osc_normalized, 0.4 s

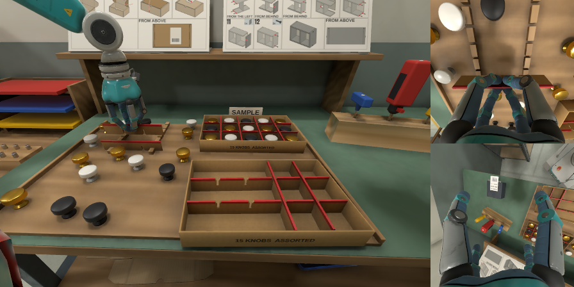R 496 -43 449, 24 -34 -91, 4 94 -34, 126, tips 0 -73 123, 72 0 123, 0 72 123, -72 0 123. L 356 491 71, 1 -1 -100, 98 -19 1, 4, tips 0 11 122, 10 0 123, 0 -7 123, -7 0 123. Base. Head 37 32. Camera 148 54 286, 68 51 -53, 60 -80 0

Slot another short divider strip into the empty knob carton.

[0.000, 0.000, 0.000, 0.000, 0.000, 0.000, -1.00, 0.000, 0.000, 0.000, 0.000, 0.000, 0.000, 0.000, 0.000, 0.000, 0.000, 0.000, 0.000, 0.000, -0.230, 0.098, 0.023, 0.016, -0.226, 1.00, 0.000, 0.000, 0.000, 0.000, 0.000, 0.000, 0.000, 0.000, 0.000, 0.000, 0.000, 0.000, 0.000, 0.000, 0.000, 0.000, 0.000]
